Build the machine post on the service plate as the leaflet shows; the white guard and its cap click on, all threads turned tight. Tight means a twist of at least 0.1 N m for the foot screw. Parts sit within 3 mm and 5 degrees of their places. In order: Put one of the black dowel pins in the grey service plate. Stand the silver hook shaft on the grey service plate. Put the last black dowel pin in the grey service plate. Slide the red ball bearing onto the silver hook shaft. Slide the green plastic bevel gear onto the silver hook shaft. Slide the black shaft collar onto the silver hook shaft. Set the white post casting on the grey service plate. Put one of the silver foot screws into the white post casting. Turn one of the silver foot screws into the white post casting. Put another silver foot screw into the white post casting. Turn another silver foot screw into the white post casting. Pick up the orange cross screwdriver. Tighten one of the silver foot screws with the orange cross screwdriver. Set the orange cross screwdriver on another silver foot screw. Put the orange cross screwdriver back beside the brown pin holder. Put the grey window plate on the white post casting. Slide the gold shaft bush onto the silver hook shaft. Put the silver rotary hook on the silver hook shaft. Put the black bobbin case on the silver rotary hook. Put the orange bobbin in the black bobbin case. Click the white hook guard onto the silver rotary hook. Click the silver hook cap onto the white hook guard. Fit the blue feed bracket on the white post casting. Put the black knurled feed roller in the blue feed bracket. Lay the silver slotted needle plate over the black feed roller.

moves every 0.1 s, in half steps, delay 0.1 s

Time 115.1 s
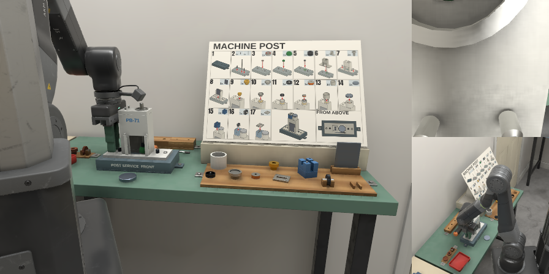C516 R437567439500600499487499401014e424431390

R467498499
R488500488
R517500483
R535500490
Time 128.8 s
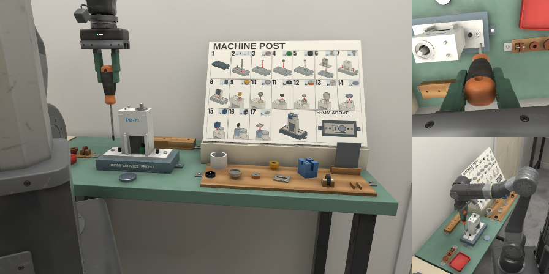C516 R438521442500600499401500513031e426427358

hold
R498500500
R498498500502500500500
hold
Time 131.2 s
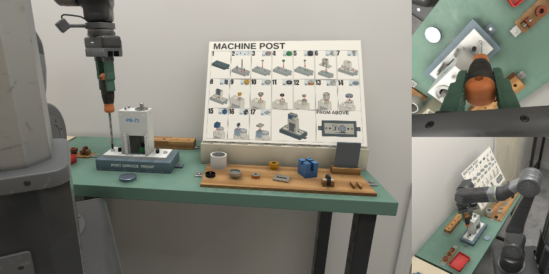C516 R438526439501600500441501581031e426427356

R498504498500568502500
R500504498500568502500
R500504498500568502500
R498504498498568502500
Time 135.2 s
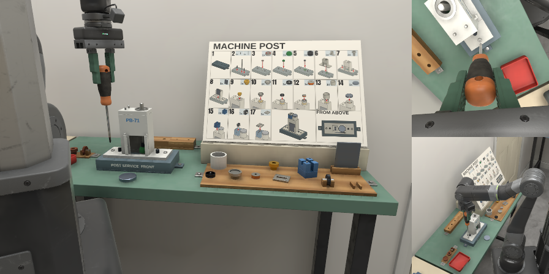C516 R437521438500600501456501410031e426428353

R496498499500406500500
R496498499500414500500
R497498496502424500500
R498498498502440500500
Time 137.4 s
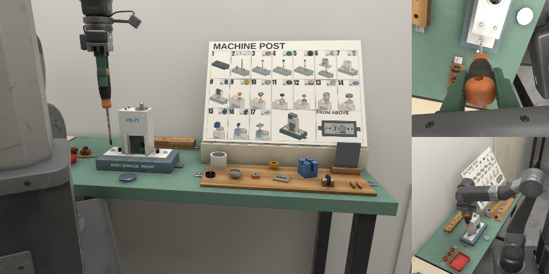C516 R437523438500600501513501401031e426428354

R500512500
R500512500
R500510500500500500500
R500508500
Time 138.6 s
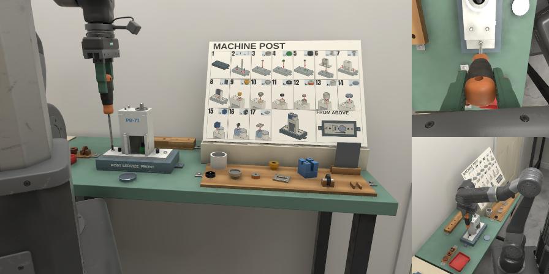C516 R438527438499600501483501401031e426427356

R498506500500566500500
R498506500500568500500
R500506500500570500500
R500506502500570500500
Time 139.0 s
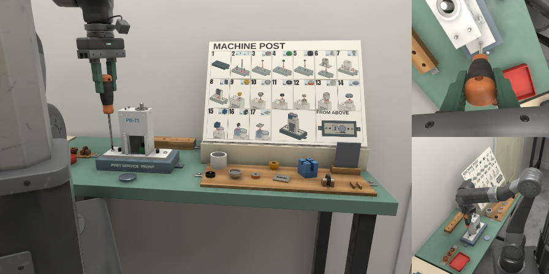C516 R438527438500600501439501421031e426427356

R500506502500568500500
R500506500500568500500
R500506500500568500500
R500506500500570500500
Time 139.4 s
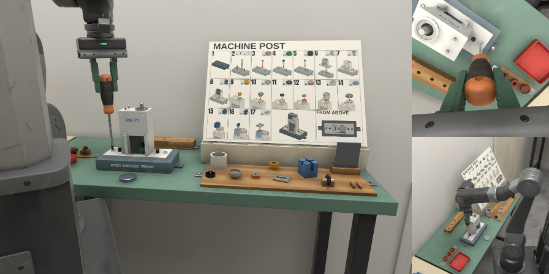C516 R438527438500600501409501460031e426427356

R500506500500570500500
R500506500500568500500
R500500500500474500500
hold
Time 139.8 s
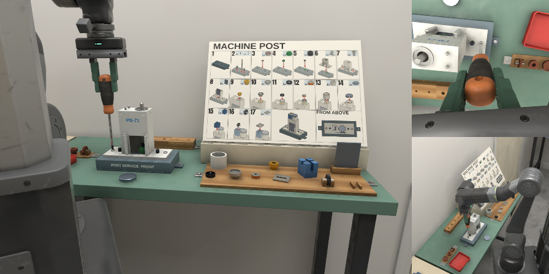C516 R438527438501600501402501482031e426427356

hold
hold
hold
R498502500500514500500
R498504500500528500500
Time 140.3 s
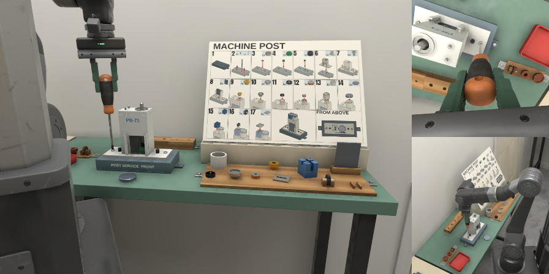C516 R438527438501600501403501476031e426427356

R500506500500536500500
R500506500500534500500
R500506502500522500500
hold
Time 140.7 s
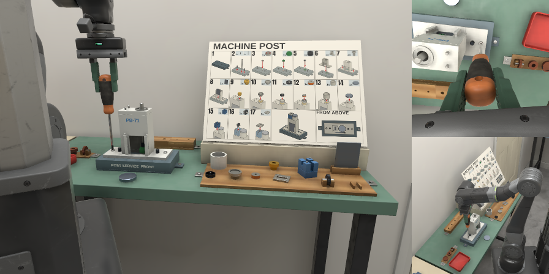C516 R438527439501600500400501496031e426427356

hold
hold
R500504500502496500500
R500498500502490500500
R501486504500490500500
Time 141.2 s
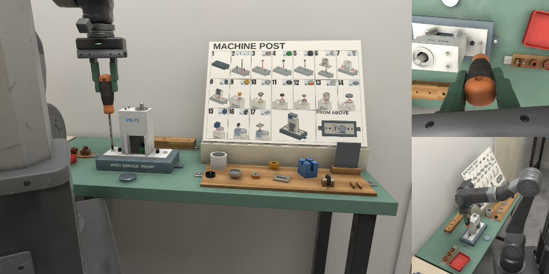C516 R438527439501600500400501494031e426427356

R502472512500496500500
R512472536
R526480560500502500500
R553490560500504498500
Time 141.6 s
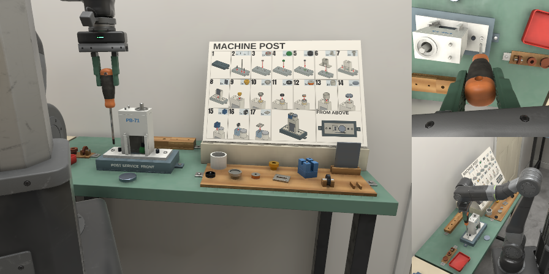C516 R440522444501600501400501491031e425427362

R576494542502504498500
R593496513502504500500
R598498493500506500500
R598498481
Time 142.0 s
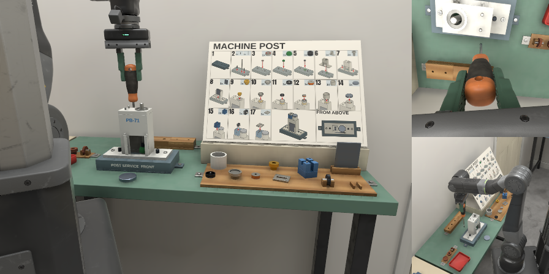C516 R457521451500600501400500494031e427427371

R592500470500504498500
R565500452500504498500
R534500437
R513500443
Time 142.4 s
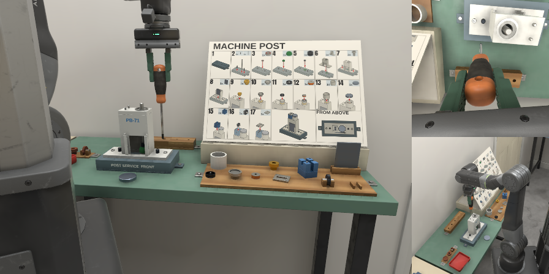C516 R473521443501600500400501497031e428427369

R503500459500502500500
R501500480
hold
hold
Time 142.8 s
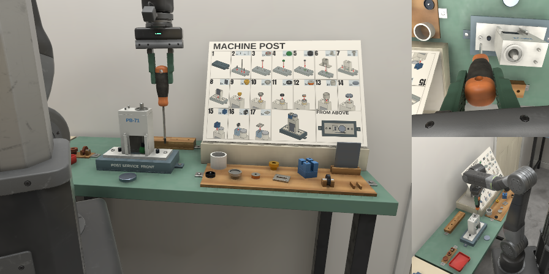C516 R474521436501600501400501498031e426427365

R499504496500490500500
R498508490500478500500
R498510488500470498500
R498512490500468498500
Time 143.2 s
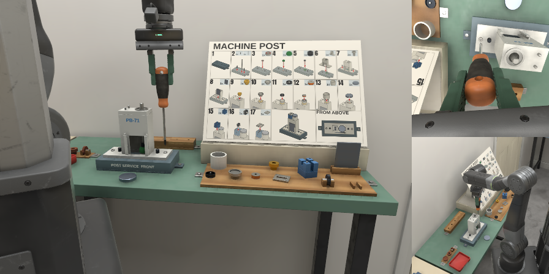C516 R474523435501600500401501488031e426427364

R499512494500474500500
R499512496500484500500
R500512498
R500510498
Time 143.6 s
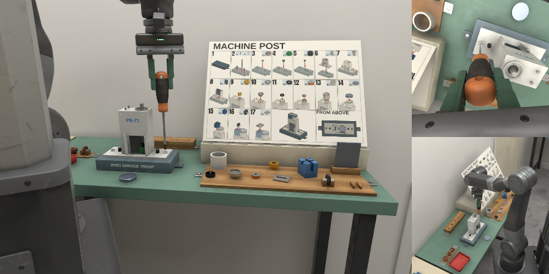C516 R474525434501600501404501472031e426427365

R500510498
R500510498
hold
hold
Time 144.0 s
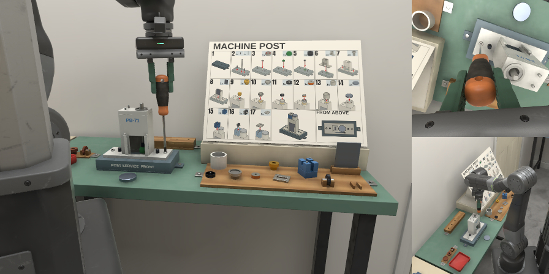C516 R475527434501600501404501472031e426427365

R498506498500518500500
R498506498500538500500
R500506500500554500500
R500506500498562500500
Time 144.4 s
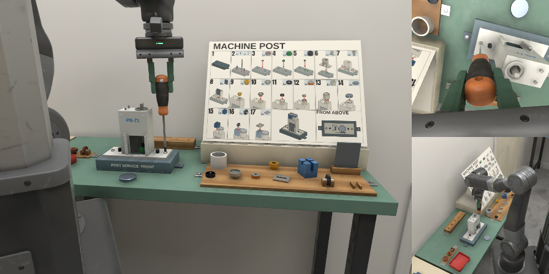C516 R474527434501600502401501489031e426427365

R500506500500568500500
R500506498500568498500
R500506498500552500500
R500500500500488500500
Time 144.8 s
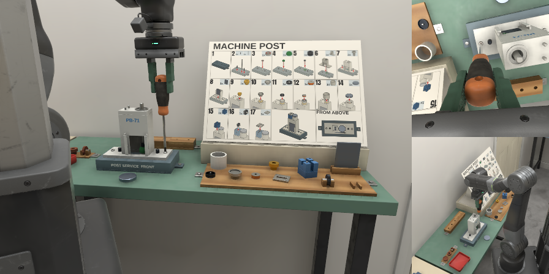C516 R475527434501600501406501534031e426427365

hold
hold
hold
hold
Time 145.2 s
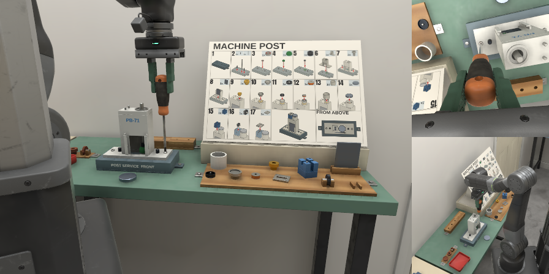C516 R475527434501600501403501524031e426427365

R498502500500514500500
R498504500500528498500
R498506500500534500500
R500506500500534500500
R500506500500522500500
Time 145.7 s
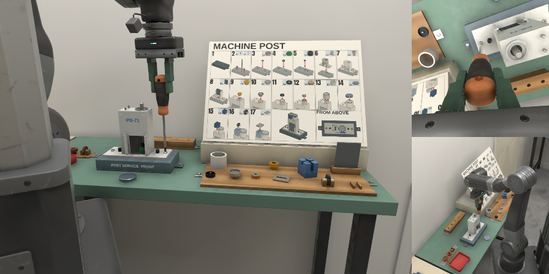C516 R475527434501600501409501541031e426427365

hold
R500506500500506500500
hold
hold
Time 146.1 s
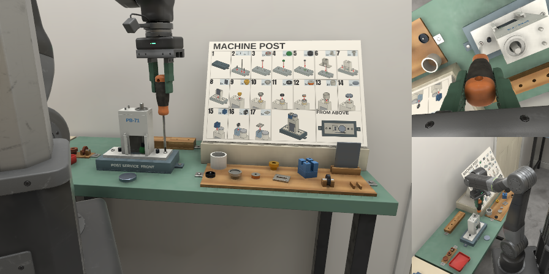C516 R475527434501600500412501547031e427427366

R500504498500496500500
R500498500500488500500
R501484504500488500500
R506472511498486500500
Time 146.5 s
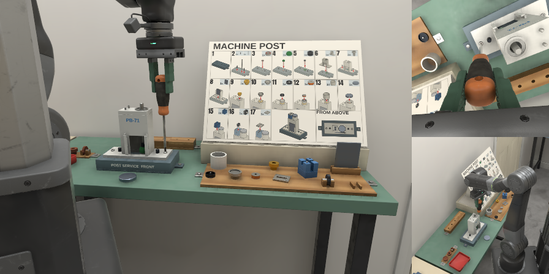C516 R475526434501600501409501542031e426427365

R518474533492464501500
R528488556488440502500
R528500570484424501500
R520504568484418499500
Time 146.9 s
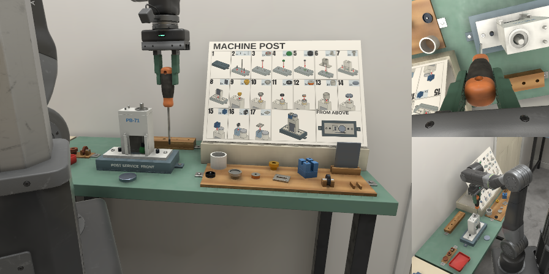C516 R479522442500600494401501512031e432428378

R508506561483414497500
R501506555483414495500
R494508548485414492500
R490512538486414490500
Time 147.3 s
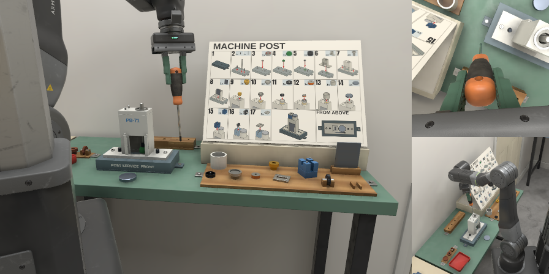C516 R481524456510598484413501450031e434431391

R486522527488414488500
R482534515489416486500
R480544499493424485500
R478546488496438489500
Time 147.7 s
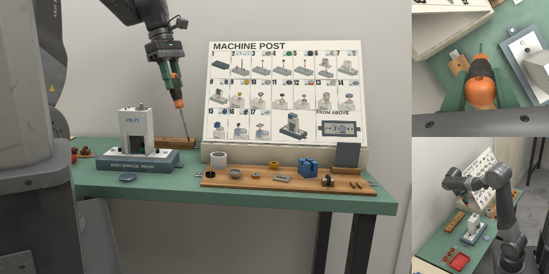C516 R479530461529595487459500409031e431431392

R483540485497458492500
R490532490499476496500
R495522495
R497514496500498500500
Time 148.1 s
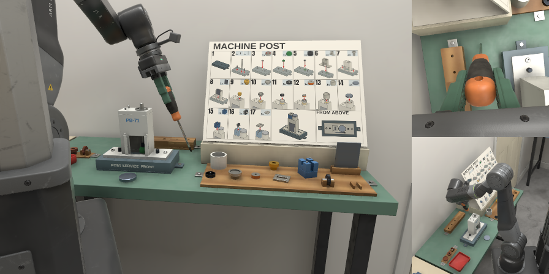C516 R476538459536593495485500401031e429431391

R492510499501500504500
R484508501501500508500
R474514502502500514500
R468516503503502518500
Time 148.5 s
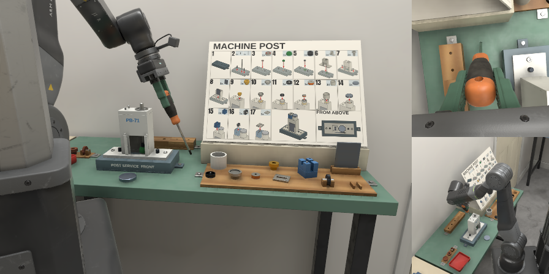C516 R474540459534594495486500401031e429431392

R464520504504502522500
R460524505504500524500
R456528505504500526500
R456532505504500526500
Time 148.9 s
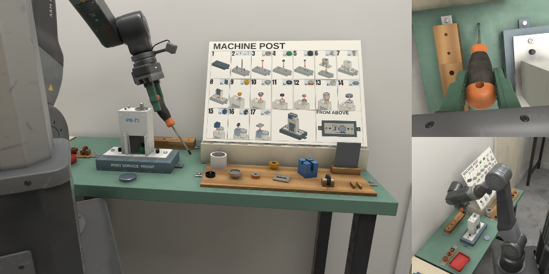C516 R466544460522597497486500401032e429431393

R456536505504500524500
R456538505502500524500
R458542505502500522500
R462544504503500520500
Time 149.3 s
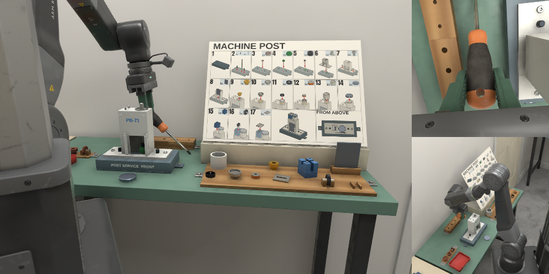C516 R457552461507600499486500401032e429433397

R466546502503500516500
R470546501502500512500
R474546502502500510500
R478546502
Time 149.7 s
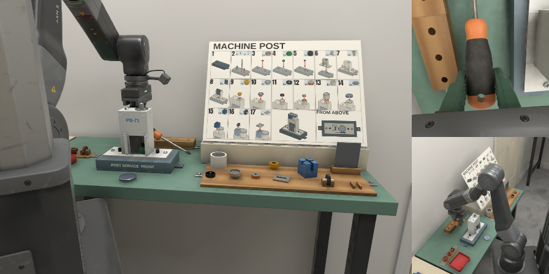C516 R451561462498600501486500401032e429435404

R482542501
R486540500500500502500
R488536500500500500500
R489532498
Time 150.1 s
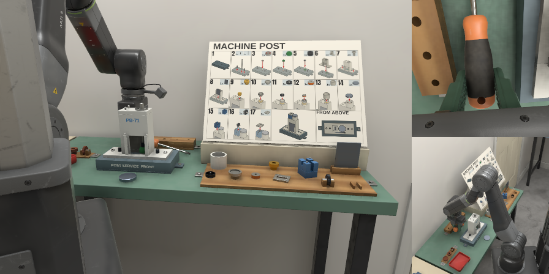C516 R447570463498600501486500401032e428438411

R494524499500502498500
R496520499
R498514498500500500500
R498508498500500500500
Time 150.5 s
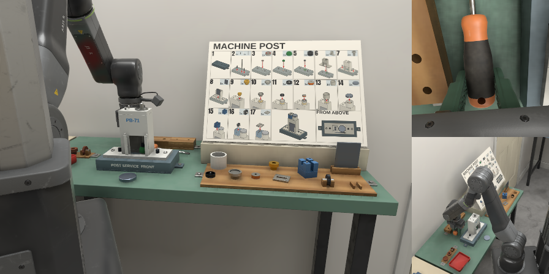C516 R446575463500600500485500401031e428440414

hold
hold
R500498498500500500500
hold
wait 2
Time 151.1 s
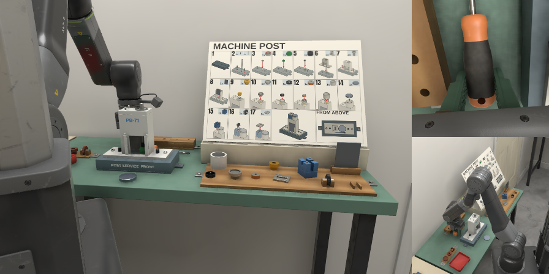C516 R446576463501600500485500401031e427440415

R500500500500500500510
R500500500500500500506
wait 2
R500498498500500500504
hold
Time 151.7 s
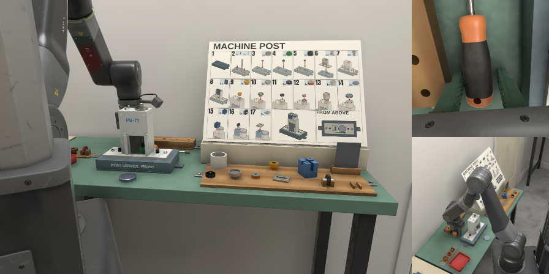C516 R446576463501600499485500401037e427440415

hold
hold
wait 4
R499498496502498502500
hold
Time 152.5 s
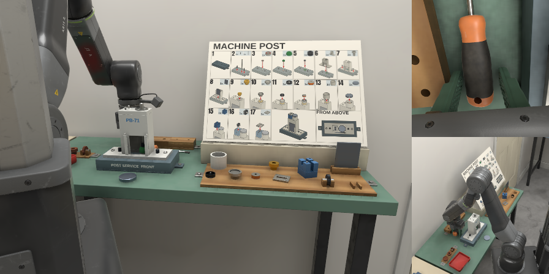C516 R446576463501600500485500401045e428440414

hold
hold
R500482498
R500458498
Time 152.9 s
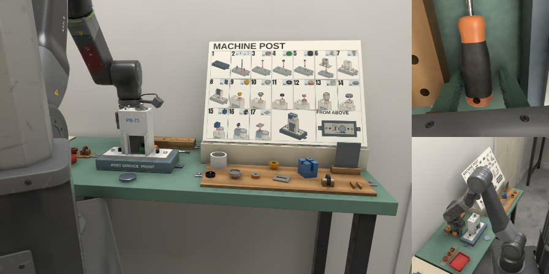C516 R446575463500600500486500401045e428440413

R500428498
R498408498
R498394498
R500388498498500500523
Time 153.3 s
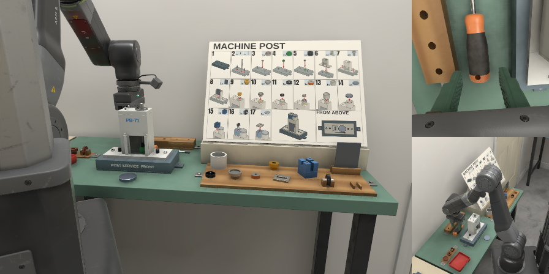C516 R446556463500600501486501401045e427433399

R500384498
R500384498500504500500
R498384498500510500500
R502386498500516502500
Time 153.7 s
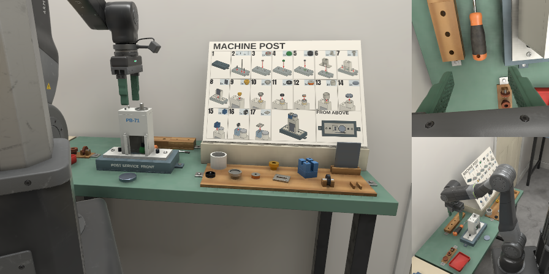C516 R446532462500600500482500402068e426429383

R515392493500520502500
R536408488500522502500
R567450476500524502500
R594494468500526502500
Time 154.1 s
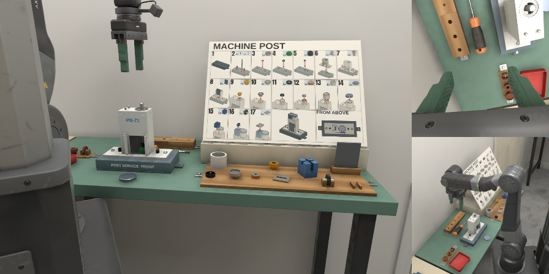C516 R454513460499600501467501406068e427428375

R605520464500530502500
R608528466500532500500
R608530466500532500500
R605530464500534500500
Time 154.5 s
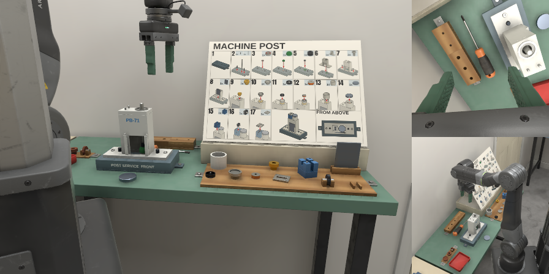C516 R477518452497600502447500415068e431428378

R605528464500536502500
R605530464502536502500
R607530464502536500500
R605528464502536500500
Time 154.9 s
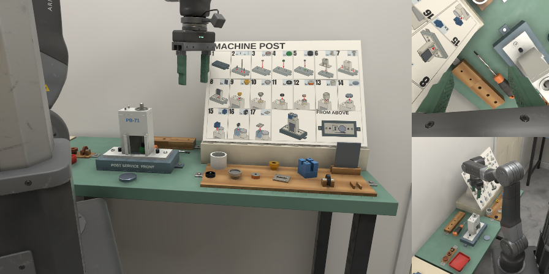C516 R499524445496600504426500432068e439430383

R605528464500536500500
R606528466502536500500
R606528466502536500500
R603528464502536500500
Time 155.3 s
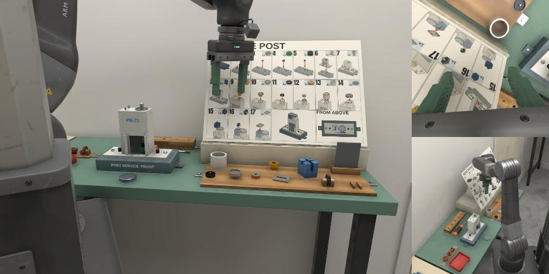C516 R522530437496600506411500454068e452434388

R603528464502534500500
R605528464502534500500
R605526464502532498500
R603526464502532498500
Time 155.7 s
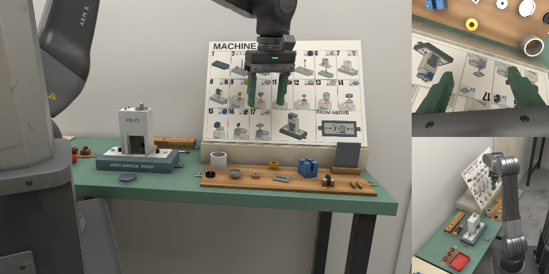C516 R545536429498600508403500478068e468440391

R603526464502530500500
R606528466502528500500
R606528466502526500500
R602526467502524498500
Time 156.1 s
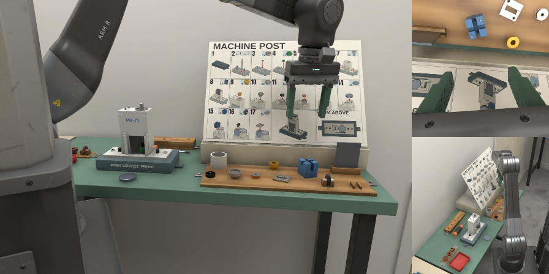C516 R568542422499599510400499499068e485450392

R596524468500520498500
R584524471500516498500
R557526480502510498500
R531522489502506498500
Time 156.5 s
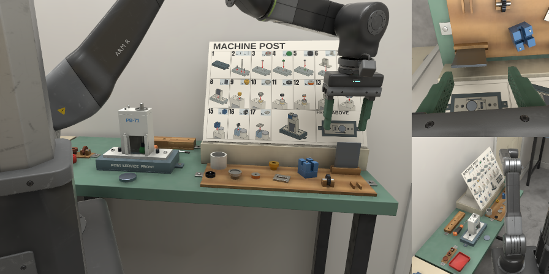C516 R586548416501599511401500511068e498460392

R510512496
hold
hold
hold
hold
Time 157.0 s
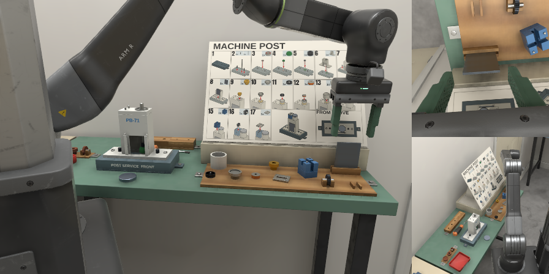C516 R587550415502599511401501512068e499462392

hold
R496498503
hold
R496498503
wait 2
R498512498
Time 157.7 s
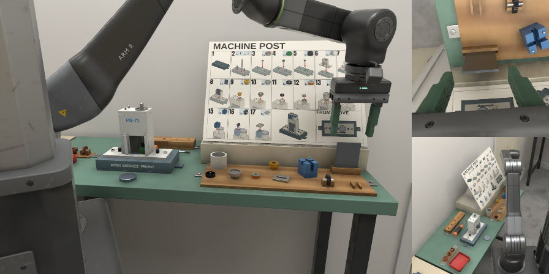C516 R587550415502599511401501512068e499462392

R498526498
R500536498
R498536498
R498530498
